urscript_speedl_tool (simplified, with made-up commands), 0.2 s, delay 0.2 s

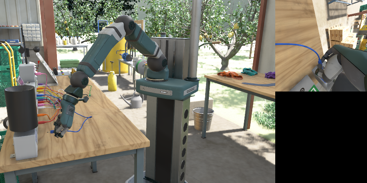R -337 418 922, -70 71 9, 32 42 -85, 1, tips 19 35 107, 18 58 108, 7 45 63. Base. Camera 482, 0 25 97, 100 -1 0

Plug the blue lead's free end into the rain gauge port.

speedl(in_tool([-0.003, 0.007, 0.005, 0.00, 0.00, 0.00]), a=5)
rq_move(255)
set_thumb([0.000, 0.000, 0.000])
set_index([0.000, 0.000, 0.000])
set_middle([0.000, 0.000, 0.000])
set_base([0.000, 0.000, 0.00])
